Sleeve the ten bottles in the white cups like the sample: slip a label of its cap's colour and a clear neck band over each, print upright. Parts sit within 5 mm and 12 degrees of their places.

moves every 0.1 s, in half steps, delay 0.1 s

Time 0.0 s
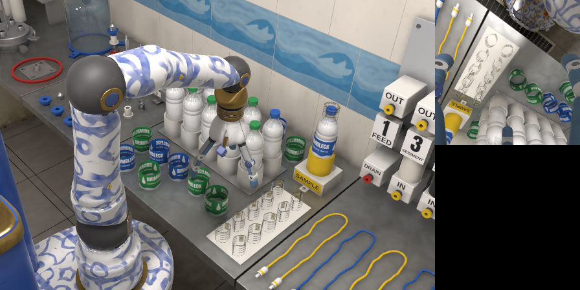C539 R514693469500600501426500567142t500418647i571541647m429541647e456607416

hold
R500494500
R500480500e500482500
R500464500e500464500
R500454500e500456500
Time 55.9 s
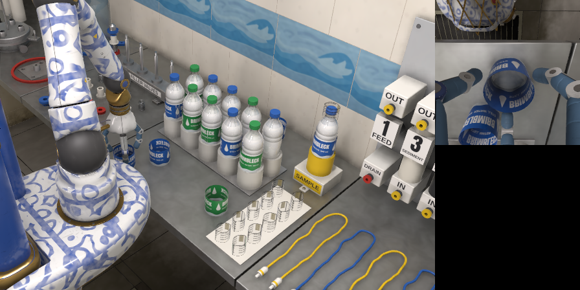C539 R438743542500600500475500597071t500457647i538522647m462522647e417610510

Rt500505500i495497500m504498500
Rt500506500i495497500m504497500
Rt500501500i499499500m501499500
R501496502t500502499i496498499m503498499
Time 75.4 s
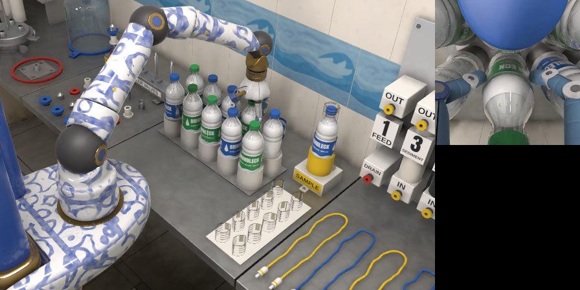C539 R536721555500600500474500597064t500461647i535520647m464520647e466633526

Re496498500
hold
hold
R502500504i498499500m502499500
R502498504t500501500i499500500m501500500
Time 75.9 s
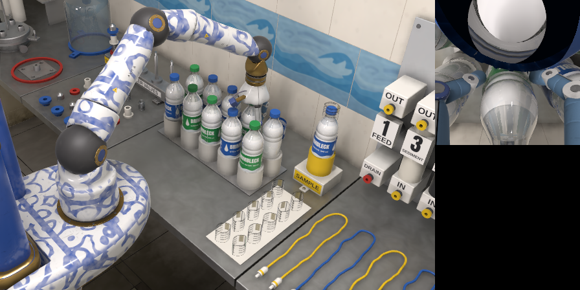C539 R536722555500600500475500597064t500461647i535520647m464520647e466634526

R503492501t500499500i501500500m499500500
R503484501t500498500i501501500m499501500
R503462501t500498500i502501500m498501500
R504440503500502500500t500497500i502501500m498501500
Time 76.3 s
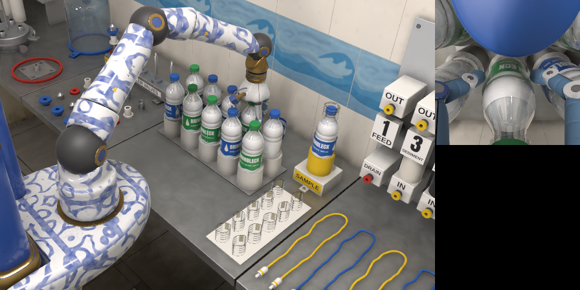C539 R536717555500600500474500597068t500459647i536521647m463521647e465632525

R511428508504508498500t500494500i505503500m495503500
R522430516506516494500t500492500i507504500m494504500
R540446529508520494500i505503500
R554472542508522494500
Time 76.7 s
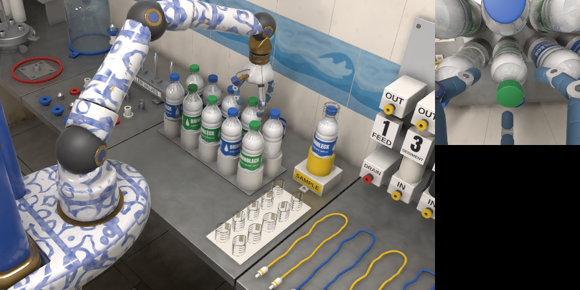C539 R540702558504600504484497599081t500451647i542524647m458524647e466629522

R566502556511524492500e541546512
R569528565513528491500e545562517
R561552567515530490500
R548572565516530492500
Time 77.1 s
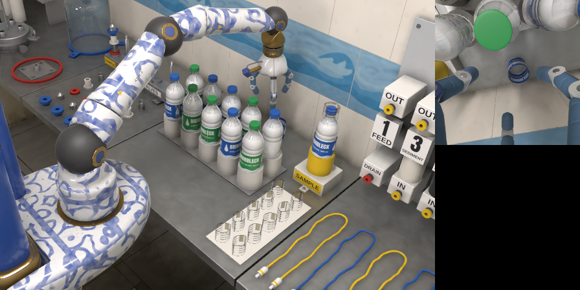C539 R553707571511599510504489599083t500450647i543524647m457525647e476642525

R536586560516528492500
R532592551516528492500
R523590540514524493500
R517580527512516493500
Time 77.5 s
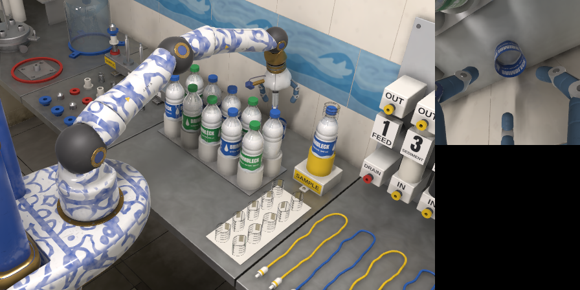C539 R560725582519597517523478595083t500450647i543524647m457525647e481655528

R510564515507508496500
R506546508
R503524505
hold
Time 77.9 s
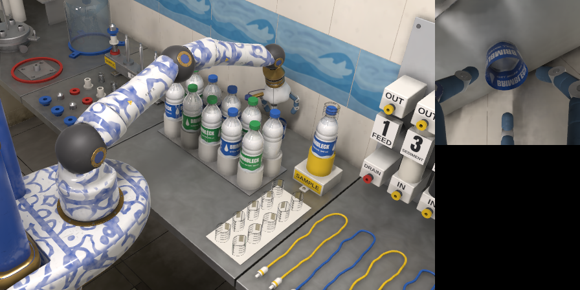C539 R561734584521596520526475593083t500450647i543524647m457525647e481660529

hold
R504502503
hold
R503506501t500503500i498499500m502499500
R501520502t500505500i496498500m504497500
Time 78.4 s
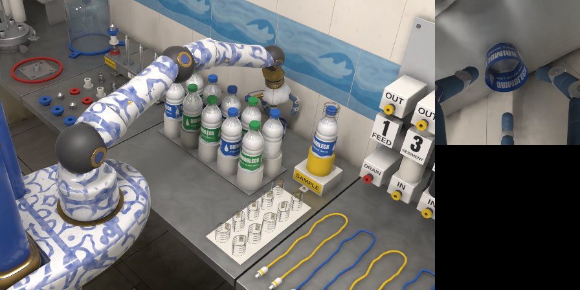C539 R561735584521596520526475593083t500451647i543524647m457525647e481660529

R499536503t500505500i496498500
R499542503t500505500i495498500m504497500e491514509
R500538500t500505500i495498500m504498500
R501530502t500505500i495497500m505498500
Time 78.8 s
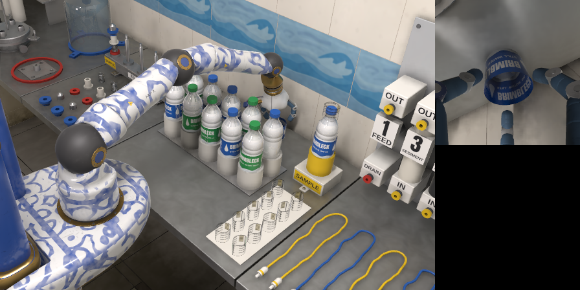C539 R560742584521596520525475593070t500457647i537522647m462522647e481664530

R503520501t500505500i495497500m505498500
R503512501t500505500i499499500m501500500
Rt500502499i496498499m503498499
hold
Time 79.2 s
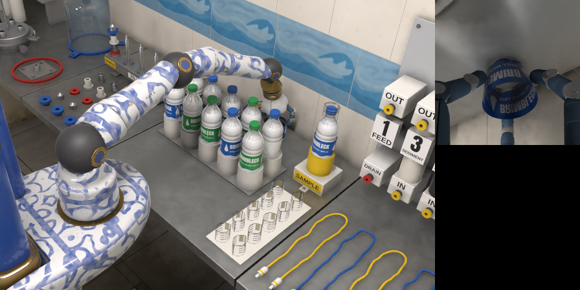C539 R560745584521596520525475593065t500461647i535521647m464521647e481665530

hold
hold
R502498504
R502476504
R504450503
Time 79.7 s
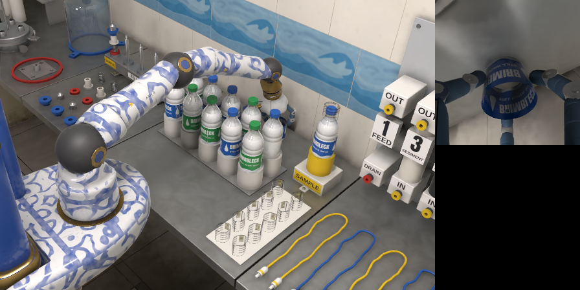C539 R560744584521596520525475593065t500460646i535520647m464520646e481664530

R502424499498496501500
R503406496496488502500
R499402485495476503500
R495406473492468502500
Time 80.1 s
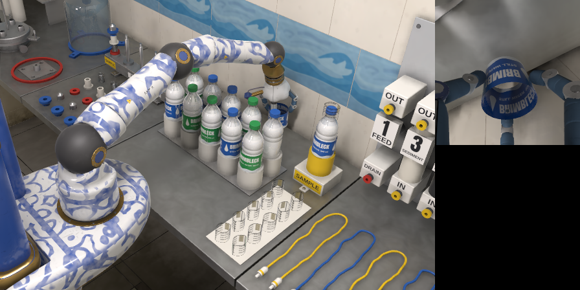C539 R560726583519596520520477595065t500460646i535520647m464520646e481654527

R494406467492464502500e494442480
R494410463492462502500e498448479
R495412460491462505500e503454471
R494410458493462504500e503454471
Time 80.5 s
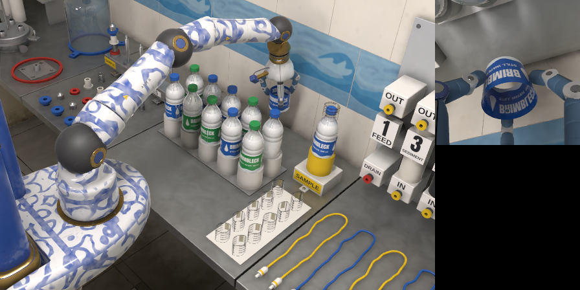C539 R558705575513597519493482598065t500460646i535520647m464520646e480643522

R492412455493462504500
R492418450493462504500
R492428438496462505500
R490440426496462505500
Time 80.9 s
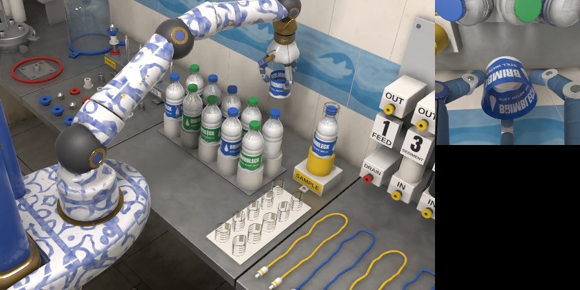C539 R555686563506598517466486593065t500460646i535520647m464520646e481633515

R488464418496464505500
R488488413496466505500
R489512424497480504500
R491530444
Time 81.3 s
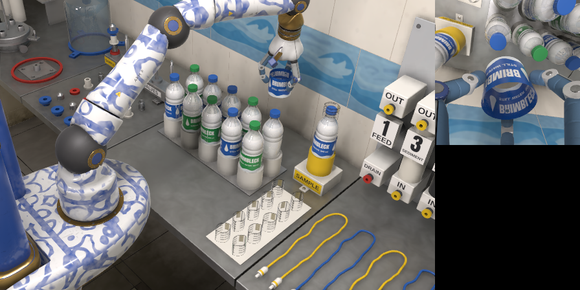C539 R552679545499599515444487582065t500460646i535520647m464520646e477622508

R496550471
R500562491e490500510
R503556501t500501500i497499499m504500500e494508514
R502542504
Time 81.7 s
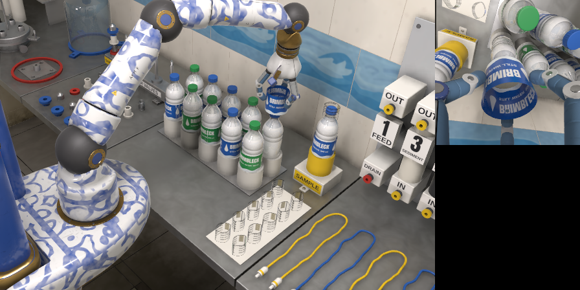C539 R551690539499599515443487581065t500460646i535520647m464520646e475622509

R503524501
R503510501
hold
hold
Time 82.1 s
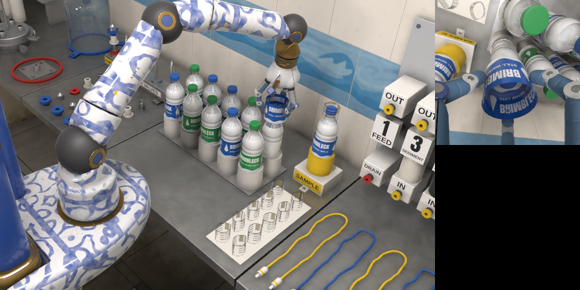C539 R551694539499599515444487582065t500460646i535520646m464521647e475623510

R501518502m503499499
R499538503
R499560503
R501574502
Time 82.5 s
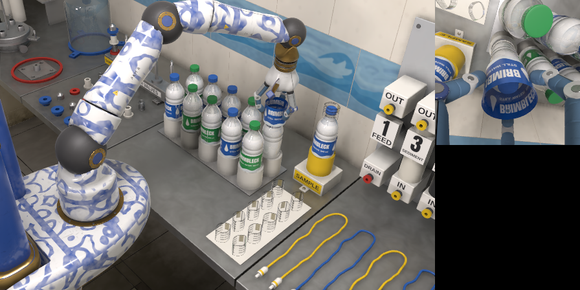C539 R551700539499599515444487582065t500460646i535520646m464521646e476624511

R502582499
R500582500e507522517
R501568502
R501550502i496500500
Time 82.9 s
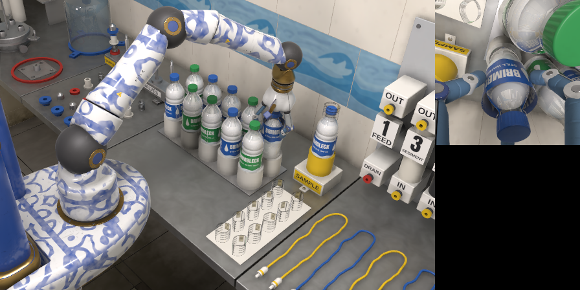C539 R551717539498599515443487581065t500460646i535520646m464521646e478629514

R502528499m503498500
hold
Rm503499500
Ri497499499
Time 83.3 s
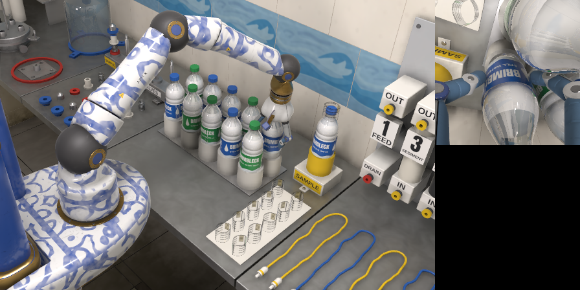C539 R551722539499599515444487582065t500461646i534521647m464521646e479630514

Ri498499500m502499500
Ri499500500m501500500
R502498504t500499500i501500500m499500500
R502492504t500498500i501501500m499501500
R503484501t500497500i502501500m498501500
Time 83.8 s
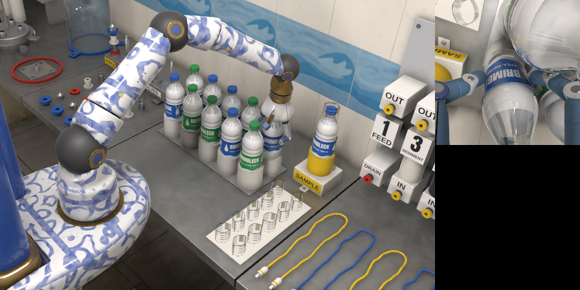C539 R551721539499599515444487582066t500460646i535521647m463521647e478630514

R503466501t500497500i502502500m498501500
R504444500498498501500t500493500i506503500m494504500
R504424491493496499500t500492500i507503500
R509414479487496498500
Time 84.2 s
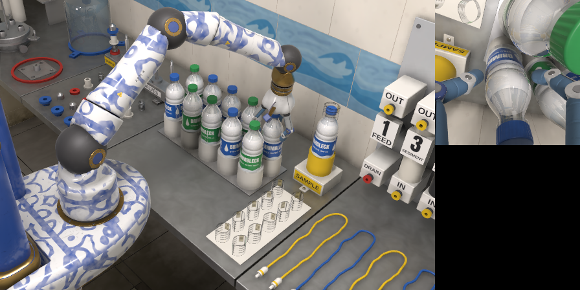C539 R551711539499599514443488581076t500454646i539523647m459523647e477626512

R512420462484496499500e489482492
R514432450484496499500
R511450449487496500500
R508466455491498500500
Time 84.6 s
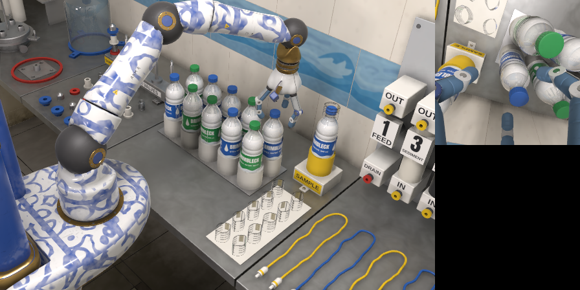C539 R553694529500600503440498580084t500450646i543525647m457525647e475622509

R505484475
hold
hold
R502502504
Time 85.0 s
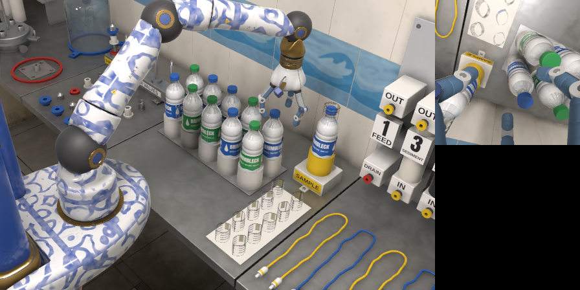C539 R553691524500600500440500580084t500450646i543525647m457525647e475621508

R503498501t500503500i498499500m503499500
R504486491t500509500i493496500m507496500
R505476479t500512500i490494500m510494500
R507486467t500512500i490494500m510494500
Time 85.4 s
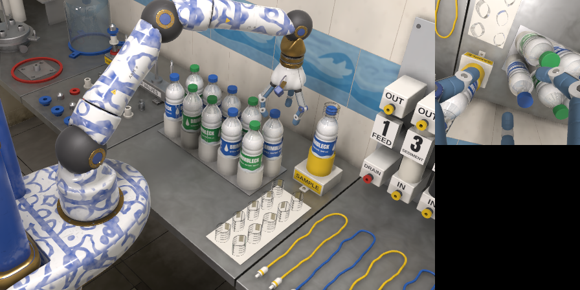C539 R554688523500600500440500580074t500456646i539523647m461523647e475620507

R509508457t500501500i497499500m502499500
R511540456t500502500i496498499m503498499
R509568461t500503500i496498500m504498500
R506588477t500503499i497498499m503498499e507514510
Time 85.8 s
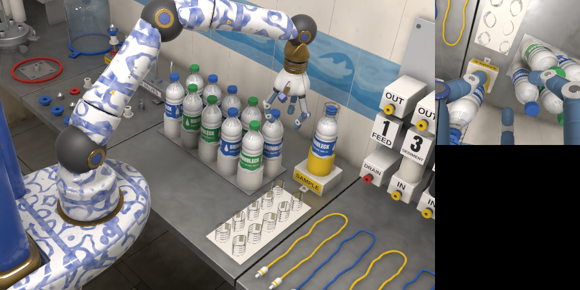C539 R555693513500600500440500580059t500462646i532519646m467519646e477619504

R503598494t500501500i499499500m501499500e510522519
R501602506t500501500i498499500m501499500e513526520
R499604507t500502500i498499500m502499500e515530519
R500602504t500500501i499500500m501500500
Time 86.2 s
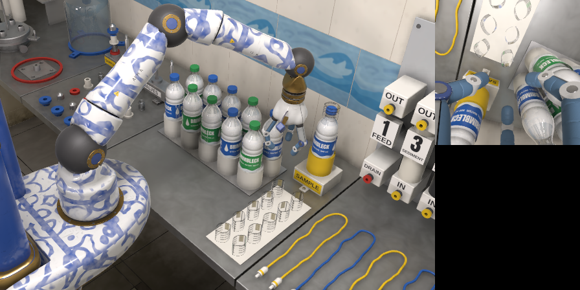C539 R556714512500600500440500580053t500465646i529517646m470517646e481626509

R500598504t500502500i498499500m502499500
R500590504t500501500i501500500m500500501
R503574501
R501556502
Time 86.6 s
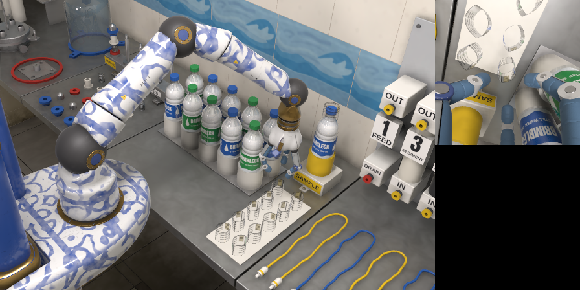C539 R556734513500600500440500580051t500467646i528516646m471517647e486634511

R501540502e505516509
R503520501
R501506502
hold
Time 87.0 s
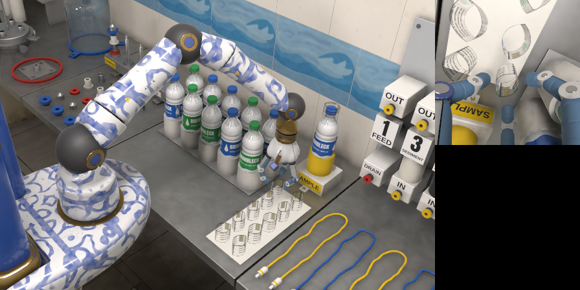C539 R556741513500600500440500580052t500467646i529517646m470517647e487637512

R501502502
R503504501t500502500i498499500m503498499
R503514501t500505500i496498500m505497499
R503524501m505497500
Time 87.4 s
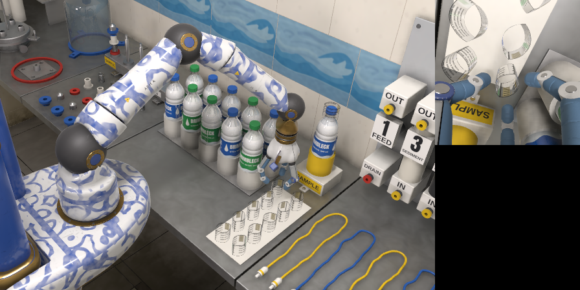C539 R555742513500600500440500580047t500469646i528516646m473516646e487638513

R503526501t500504500i496498500m504498500
R503522501t500504500i496498500m504498500
R503514501t500504500i496498500m504498500
Rt500504500i496498500m504498500
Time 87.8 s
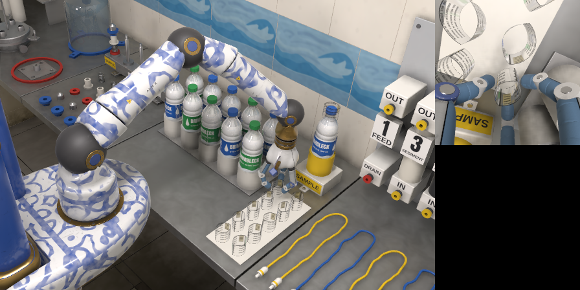C539 R556746512500600500440500580036t500474646i523513646m478513646e488640513

Rt500504500i496498500m504498500
R501498502t500501500i499499500m501499500
R501478502t500501499i498498499m503498499
R501452502
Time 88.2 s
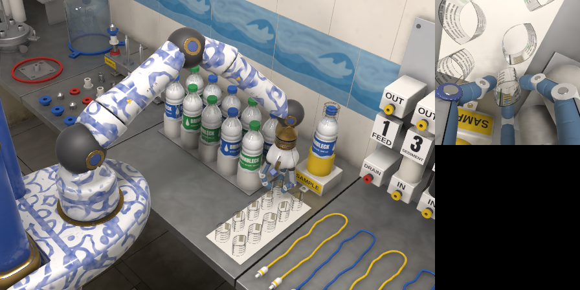C539 R556744513500600500440500580034t500475647i522513647m479513647e488639512

R502422504t500502499
R501404506i498499499m502499499e467452493
R498396513
R494398519
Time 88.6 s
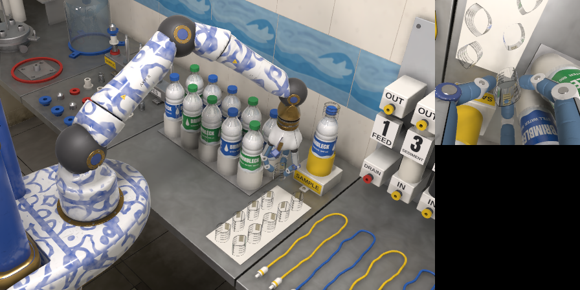C539 R555724514500600500440500580034t500475646i522513646m479512647e482629511

R493398524
R487402532e465466494
R480406544e462470500
R472414553
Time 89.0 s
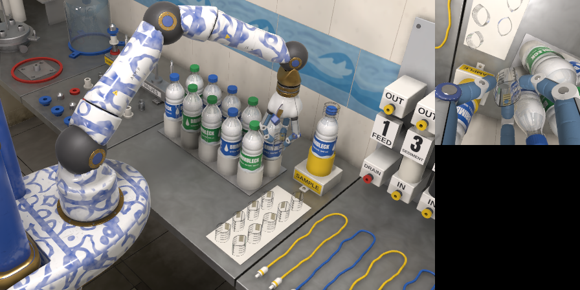C539 R552702520501600500440500580034t500475646i522513646m479512647e474621509

R465424562
R460434569
R452444575
R447452580e458488515
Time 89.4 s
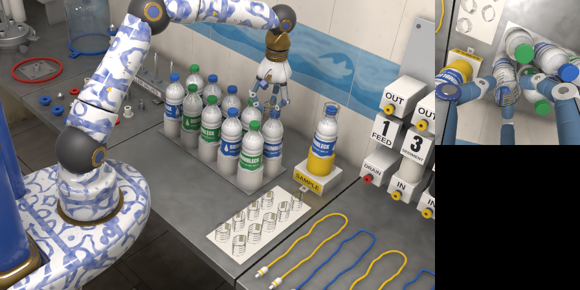C539 R542686535500600500440500580034t500475646i522513646m479512647e466617510

R443460580
R440466584
R438470583
R439478582498500501500
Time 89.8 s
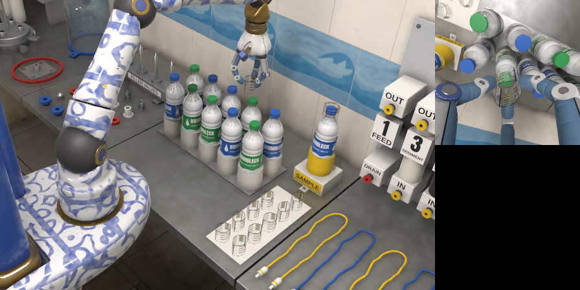C539 R528678553500600500440500580034t500475646i522513646m479512647e458616514

R438482583e468508521
R436486584e469512523
R434490585e474514523
R436496584e477516526
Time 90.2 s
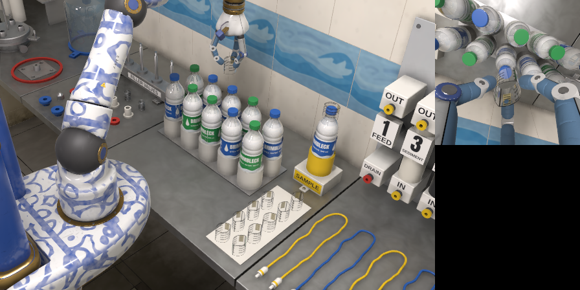C539 R514674571501600499440501580034t500475646i522513646m479512647e452619520

R435502587e481522528
R437510586e484528529
R438524585e486534533
R445538579e488538533
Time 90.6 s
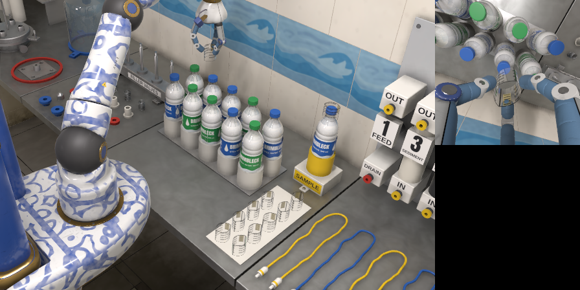C539 R499676589500600499440501580034t500475646i522513646m479512647e450627528

R454548567
R467552554
R482546534i497500499m502498499
R493536517
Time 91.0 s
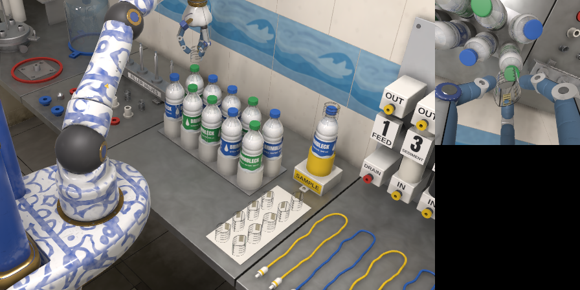C539 R491686601500600499440501580034t500475646i522513646m479512647e449635533

R498522508
hold
hold
Ri499498500
R504502503
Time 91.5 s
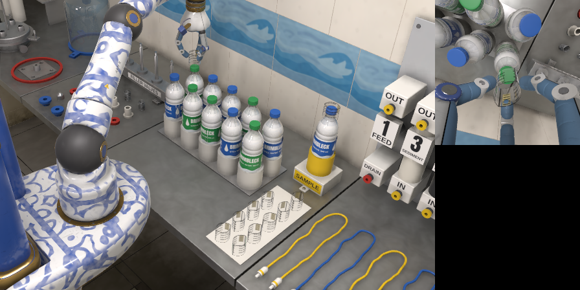C539 R490689601500600500440500580034t500475646i522513646m478512647e448635534

R504508503
R502514504
R502520504
R502526504
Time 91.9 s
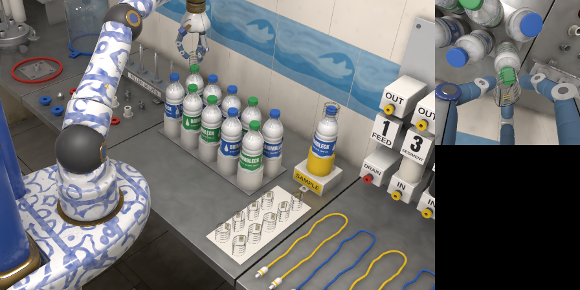C539 R490691601500600500440500580034t500475646i522513647m479512647e448636534

R504530503
R503532501
R501526502
R501520502
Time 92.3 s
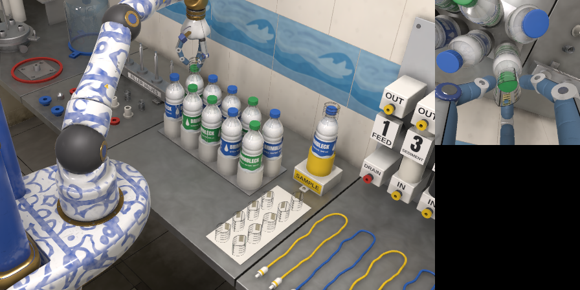C539 R490697601500600500440500580034t500475646i522513647m479512647e447636535

R504512503
hold
R501502502
R501502502
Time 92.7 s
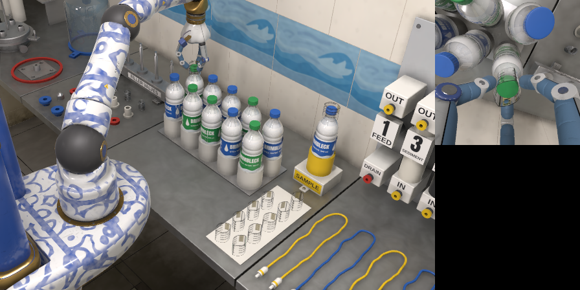C539 R491699602500600500440500580034t500475646i522513647m479512647e446636535

Rt500501500i498499499m502499499
Ri499500500m501500500
R504498503t500499500i501500500m499500500
R502492504t500499500i501501500m499501500
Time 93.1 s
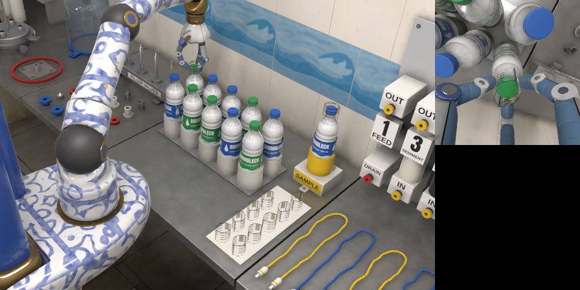C539 R490699602500600500440500580035t500475647i523513647m479512647e446636535

R501486502t500498500i502501500m498501500
R503474501t500497500i503501500m497501500
R506464494t500494500i505503500m494503500
R510472472t500494500i505503500m494504500
